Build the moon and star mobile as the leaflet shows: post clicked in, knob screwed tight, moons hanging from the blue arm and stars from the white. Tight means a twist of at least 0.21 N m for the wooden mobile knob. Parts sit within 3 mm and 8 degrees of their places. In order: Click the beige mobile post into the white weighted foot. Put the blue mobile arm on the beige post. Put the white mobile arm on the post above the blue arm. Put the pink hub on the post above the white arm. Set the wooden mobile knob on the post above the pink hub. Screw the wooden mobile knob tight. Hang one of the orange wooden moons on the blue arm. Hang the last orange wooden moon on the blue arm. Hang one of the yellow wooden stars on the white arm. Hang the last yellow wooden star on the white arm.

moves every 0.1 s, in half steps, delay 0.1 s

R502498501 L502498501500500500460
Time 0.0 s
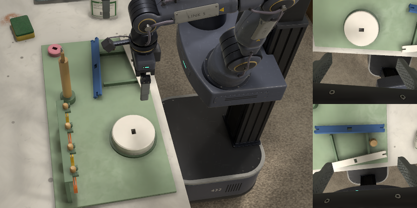C551 R479741540500600500483500599110e532669596 L508738460500600500483500599110e584667474

R511494509 L492496509500500500460
R525488520 L476494521500500500460
R547480535 L452492537
R566472549 L431488549
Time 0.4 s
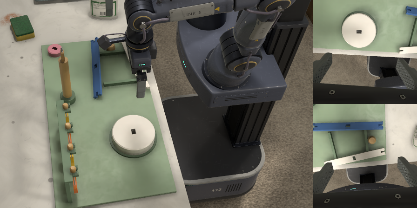C551 R484739544500600500483500599110e536667601 L502738464500600500483500599097e579668473

R578466556 L419486557499498502460
R582464558 L416484559499498502460
R578464556 L417486557500498500471
R580464557 L414488558
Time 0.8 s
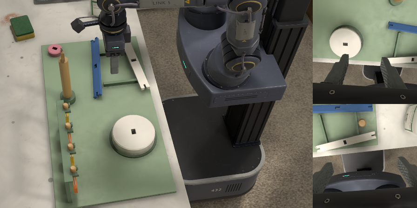C551 R500732556500600499483501599110e550665616 L484735475500600500482500598040e562670474

R580464557 L415490556
R582464558 L413492555
R570470551 L412500550499498502500
R551478535 L410510544
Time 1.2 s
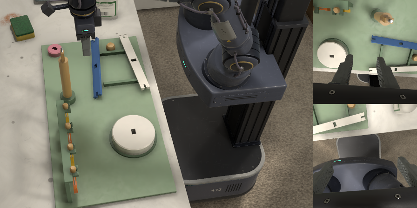C551 R516725567499600499483501599110e562667631 L465733487501600500481500598039e543676479

R530486520 L423518531
R514494508 L446520516
L470514508
L489506503
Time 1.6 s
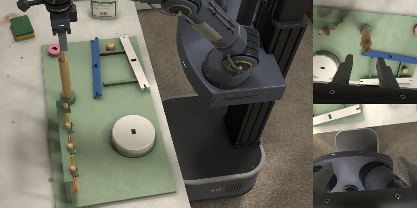C551 R520724570500600500483500599110e564668635 L452737491501600500481501598039e530684484

R503498499
hold
hold
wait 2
R504498500 L503498499
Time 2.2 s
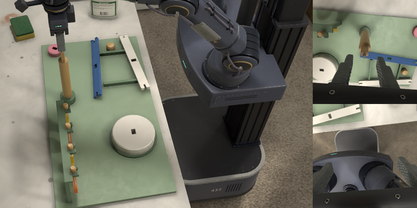C551 R520723570500600500483500599110e564668635 L452738491500600500481500598039e530684484

hold
L504498500
hold
hold
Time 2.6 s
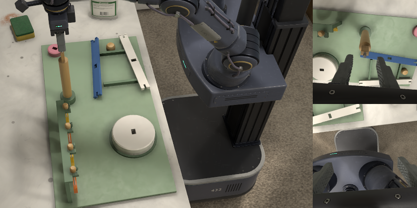C551 R520723570500600500483500599110e564668635 L452737491500600500481500598039e530684484

L502510501
L500526500
L501544498
L503554499502500501500
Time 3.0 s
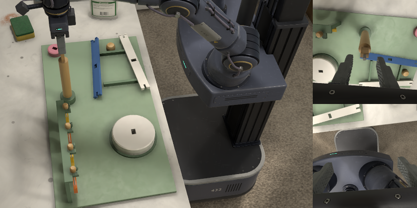C551 R520723570500600500483500599110e564668635 L452743491500600500481500598039e530684483

L503550499
R503498499 L503540499
L502528501
L502516501
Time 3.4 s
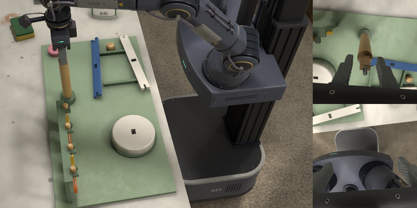C551 R520723570500600500483500599110e564668635 L452752491500600500481500598039e530685482

hold
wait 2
L503498499500500500460
hold
hold
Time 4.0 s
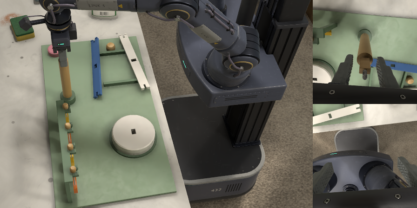C551 R520723570500600500483500599110e564668635 L452753491500600500481500598039e529685482

hold
L502498501
hold
hold
hold
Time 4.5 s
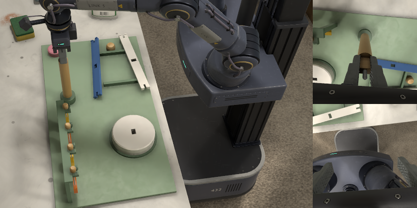C551 R520723570500600500483500599110e564668635 L452753491500600500481500598015e529685482

L502486501
L502472501
L502454501
L505446499
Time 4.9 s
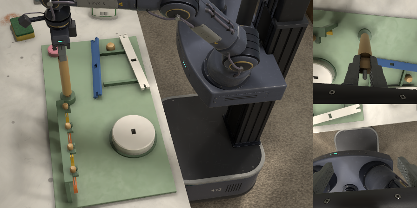C551 R520723570500600500483500599110e564668635 L452748491500600500481500598015e530684482

L515454490
L530466481
L555474463
L575476449
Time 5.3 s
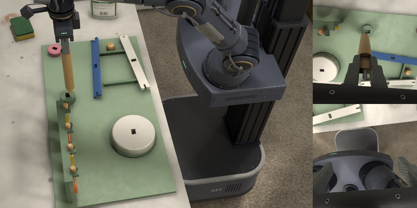C551 R520723570500600500483500599110e564668635 L458740487500600500481500598015e537680480

L585476444
L587478445
L585484444
L587490440
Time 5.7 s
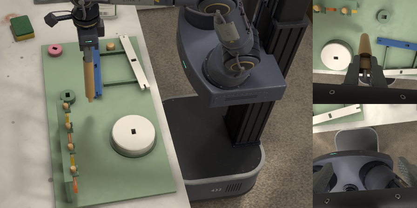C551 R520723570500600500483500599110e564668635 L476736475499600500481499598015e555672474

L589500441
L588510443
L585518444
L582520444
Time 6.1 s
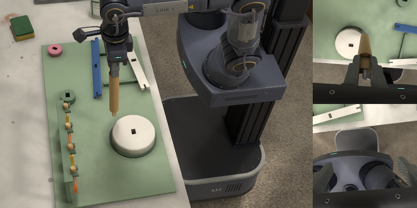C551 R520723570500600500483500599110e564668635 L495738463499600500481500598015e572669472

L565516457
L545512471
L524506487
hold
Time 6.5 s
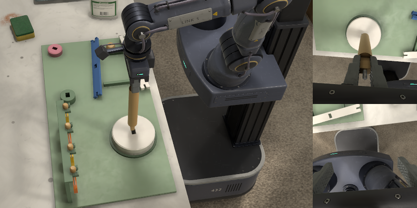C551 R520723570500600500483500599110e564668634 L505741456500600500481500598015e580668473

hold
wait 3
L501498503
hold
hold
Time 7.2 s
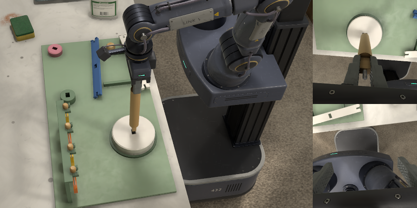C551 R520723570500600500483500599110e564668634 L505741456500600500481500598015e580668473

hold
L502502501
L502508501
L502516501
L502520501
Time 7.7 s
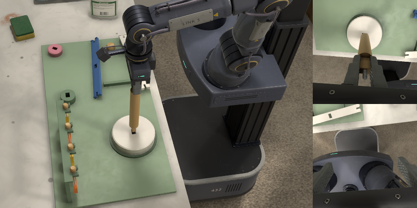C551 R520723570500600500483500599110e564668635 L505743456500600500481500598015e580668472

L502516501
L502510501
hold
hold
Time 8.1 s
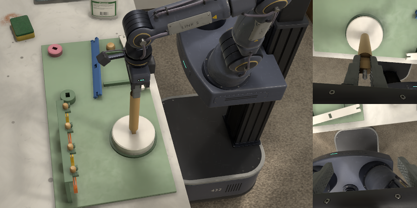C551 R520723570500600500483500599110e564668634 L505746456500600500481500598015e579668472

hold
L502502501
L502508501
L502516501
L502522501
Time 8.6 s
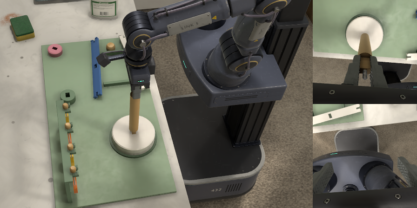C551 R520723570500600500483500599110e564668634 L505748456500600500481500598015e578668472

L502520501
L502514501
L502508501
L502510501
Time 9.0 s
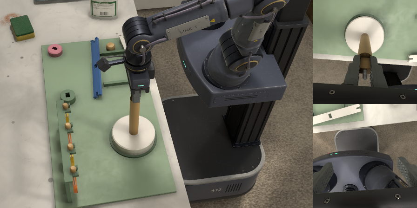C551 R520723570500600500483500599110e564668634 L505751456500600500481500598015e578668472

hold
hold
L502506501
L502502501
L502498501
L502496501
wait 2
L502496501500500500540
L502496501500500500540
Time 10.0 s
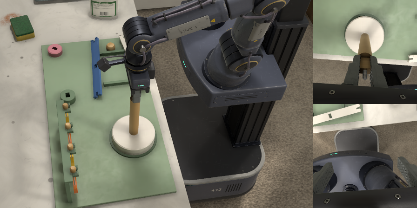C551 R520723570500600500483500599110e564668634 L505751456500600500481500598015e578668472

L502496501500500500540
L502496501500500500540
L501498503500500500540
L502498501500500500529
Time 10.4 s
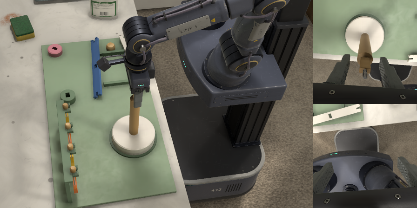C551 R520723570500600500483500599110e564668634 L505751456500600500481500598064e578668472

hold
hold
L502492501
L502480501
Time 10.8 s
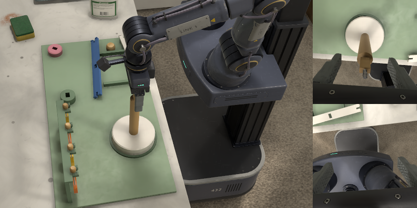C551 R520723570500600500483500599110e564668634 L505750456500600500481500598079e578668472

L498470503500502500500
L495466504500504500500
L478482513500514500500
L456512527500530500500
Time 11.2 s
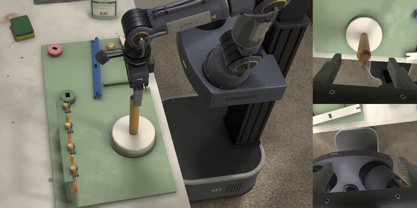C551 R520723570500600500483500599110e564668634 L503744457500600500485500599079e577668472

L440536541498544499500
L436546552500550500500
L444548562500552500500
L454550573500552500500
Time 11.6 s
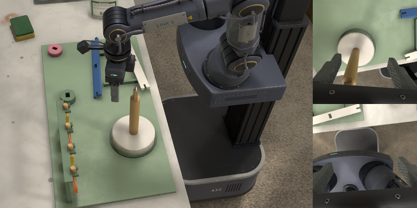C551 R520723570500600500483500599110e564668635 L490754467501600500520500598079e564671471

L463552581499554502500
L472550581501552503500
L475548585502552501500
L477548584500552500500
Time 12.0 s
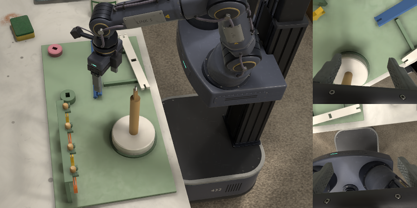C551 R520723570500600500483500599110e564668635 L482765485500600500557500582079e552674472

L479548585500552500500
L478548587502552501500
L476548586502552501500
L476546583499552502500
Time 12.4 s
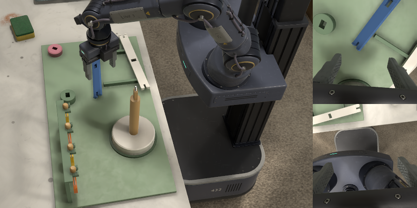C551 R520723570500600500483500599110e564668635 L477776503501600500584499555079e540679476

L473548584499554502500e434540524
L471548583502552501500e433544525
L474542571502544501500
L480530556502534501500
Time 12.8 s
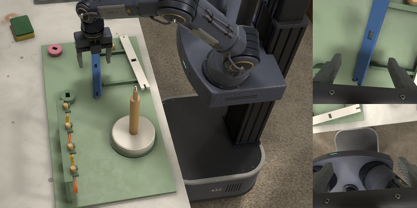C551 R520723570500600500483500599110e564668635 L470786520500600500598500519079e526688482

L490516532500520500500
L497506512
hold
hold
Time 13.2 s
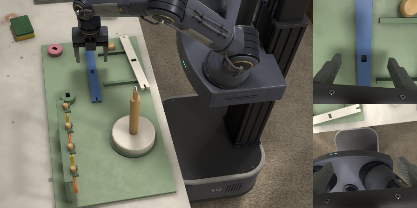C551 R520723570500600500483500599110e564668635 L469788525501600499599499510079e523690484

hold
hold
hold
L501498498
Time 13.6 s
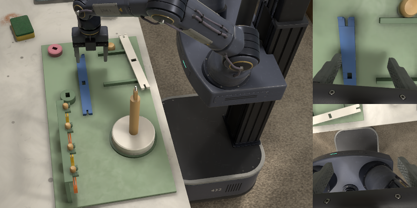C551 R520723570500600500483500599110e564668635 L469788524501600500599500511079e523690484

hold
hold
hold
L495504481
L487508460502496501500
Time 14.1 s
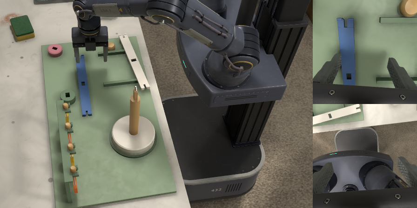C551 R520723570500600500483500599110e564668635 L468789523500600500599500511079e523690484

L478514436502492501500
L474518424500490500500
L480518437499492502500
L488516458
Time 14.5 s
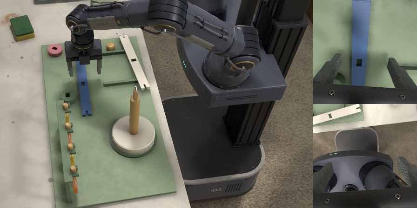C551 R520723570500600500483500599110e564668635 L463792509500600500599500517079e523693478

L495522481
L499532495
L502530501
L502520501
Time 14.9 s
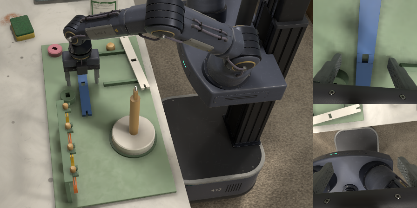C551 R520723570500600500483500599110e564668635 L462798507500600500599500517079e521696477

L503510499
hold
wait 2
L502498501500498500460
L502498501500500500460
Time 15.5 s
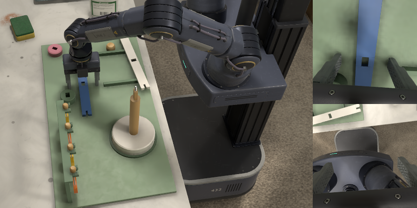C551 R520723570500600500483500599110e564668635 L463800507499600500599501517079e520696477

L502498501500500500460
hold
hold
hold
hold
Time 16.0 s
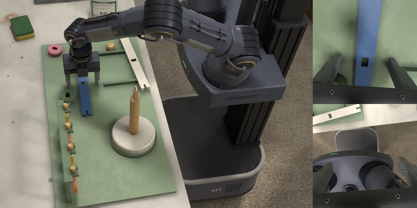C551 R520723570500600500483500599110e564668635 L463800507500600500598500518072e520696477

L500498500500500500460
L500498500500500500460
L503498499500500500461
L503498499
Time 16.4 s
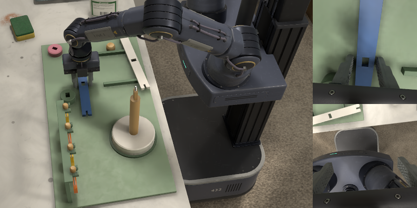C551 R520723570500600500483500599110e564668635 L462799507500600500598500518039e520696477

hold
hold
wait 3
L502490501
L503478499
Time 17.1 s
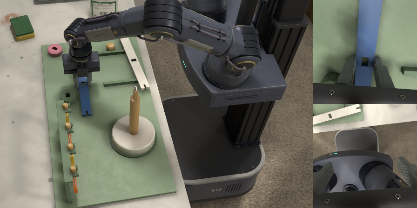C551 R520723570500600500483500599110e564668635 L462799507500600500598500518029e520696477

L510464487
L518454474
L526438460
L533426450
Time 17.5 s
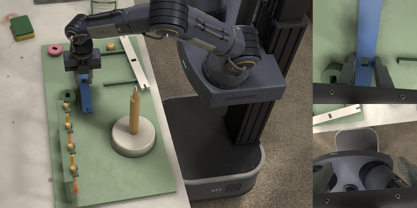C551 R520723570500600500483500599110e564668635 L465791503499600500598501518029e527690474

L534418443
L534420443
L534420443501498498500
L534418443
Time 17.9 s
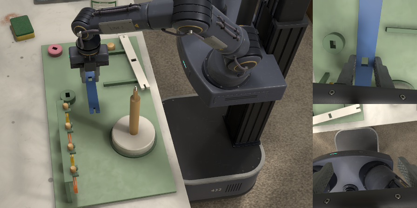C551 R520723570500600500483500599110e564668635 L472774491499600500598501518029e542681468

L533420441
L532418440
L532420440
L530422439
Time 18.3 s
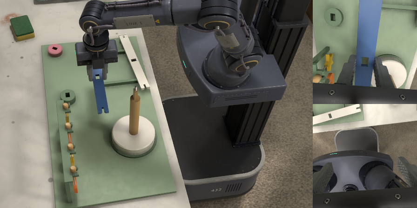C551 R520723570500600500483500599110e564668635 L479757478500600501598500518029e555676466

L531424437498498499500
L535428434
L546438432
L554452434
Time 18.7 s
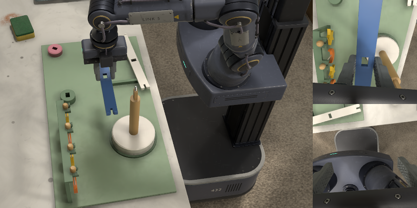C551 R520723570500600500483500599110e564668635 L486741464500600500598500519029e565672466

L548468447
L538482464
L521494485
hold
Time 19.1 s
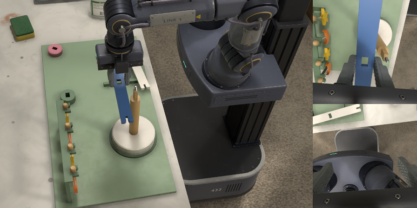C551 R520723570500600500483500599110e564668634 L495735454500600500598500519029e572671467

L503498499
hold
L504500500
L514500504
L525500505
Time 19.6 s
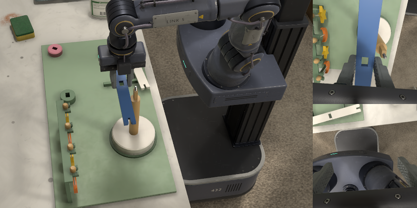C551 R520723570500600500483500599110e564668634 L496736454500600500598500519029e573670468

L540502508
L548506510
L535516507
L519526504
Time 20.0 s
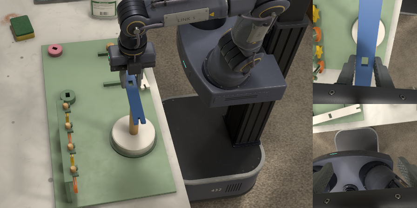C551 R520723570500600500483500599110e564668634 L504737455500600500598500519029e580668471

L508530502
L503526502
L502528501
L502530501
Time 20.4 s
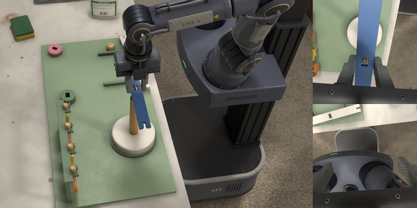C551 R520723570500600500483500599110e564668634 L505743456500600500598500519029e580669470

L500532500
L502532501
L502522501
L502510501
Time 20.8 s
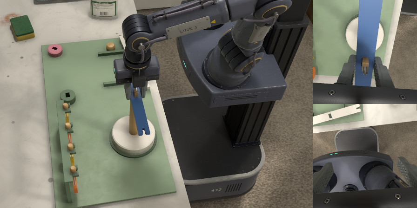C551 R520723570500600500483500599110e564668635 L505750455500600500598500519029e578669469

L502502501
hold
hold
L502500501500500500524
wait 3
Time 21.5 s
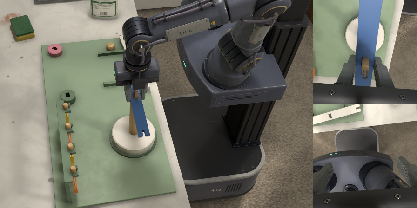C551 R520723570500600500483500599110e564668635 L505751455500600500598500519029e578669469

hold
hold
hold
hold
L502490501
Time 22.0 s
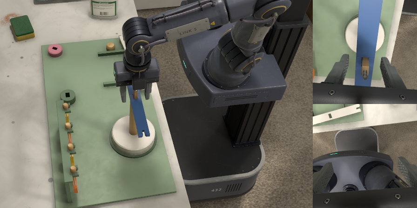C551 R520723570500600500483500599110e564668635 L505751455500600500598500519053e578669469

L502476501
L503448502500498500500
L502418504500494500500
L501398514500490500500
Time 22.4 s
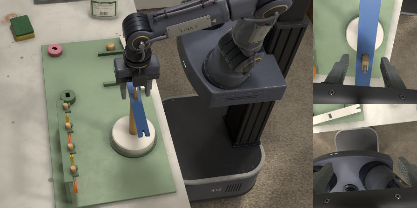C551 R520723570500600500483500599110e564668634 L505743455500600500598500521053e581668471

L501398529500488500500
L500416547500488500500
L499450564500490500500
L498490581500492500500
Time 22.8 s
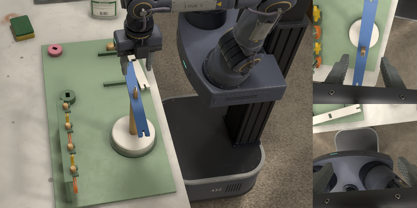C551 R520723570500600500483500599110e564668634 L505724463500600500596500529053e582668472

L498526590501494498500
L498552590
L498566590502498501500
L498572585
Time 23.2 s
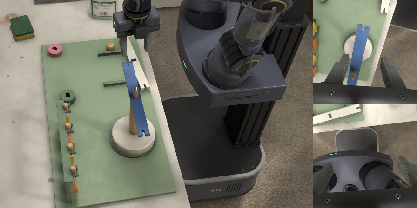C551 R520723570500600500483500599110e564668634 L503731481500600500595500532053e580668472

L497576582
L499578576
L498578573
L499578576e439514493
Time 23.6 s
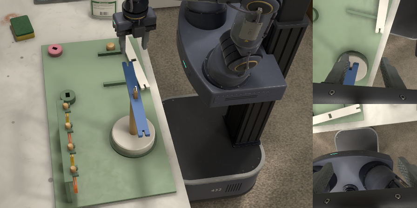C551 R520723570500600500483500599110e564668634 L503748498500600500595500533053e572669472

L500580577e431516498
L503580576
L506580576
L508580577
